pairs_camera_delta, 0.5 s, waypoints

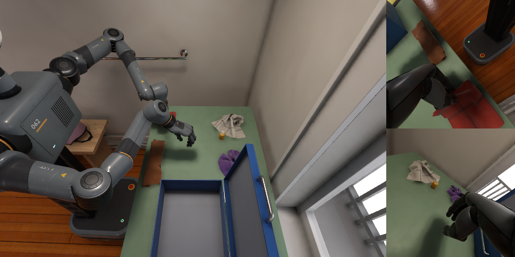R -38 51 895, 1 65 76, 99 8 -9, 22, tips 17 28 123, 25 66 124, 6 66 124, -14 66 121. L -173 -43 1072, 4 19 98, 1 -98 19, 0, tips 16 -34 124, 24 -50 125, 6 -51 125, -13 -48 121. Base. Camera 825, -2 -65 -76

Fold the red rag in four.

R: position x=+0 y=+0 z=+0 grip=-1 thumb thumb_x=+0 thumb_y=+0 thumb_z=+0 index index_x=+0 index_y=+0 index_z=+0 middle middle_x=+0 middle_y=+1 middle_z=+0 ring ring_x=+0 ring_y=+0 ring_z=+0 | L: position x=+0 y=+24 z=-4 rotation rx=-0.1 ry=+0.1 rz=+0.0 grip=-1 thumb thumb_x=+3 thumb_y=-19 thumb_z=-6 index index_x=-1 index_y=+10 index_z=-4 middle middle_x=+0 middle_y=+6 middle_z=-3 ring ring_x=+0 ring_y=+0 ring_z=+0 | base forward=+0 left=+0 turn_left=+0.0
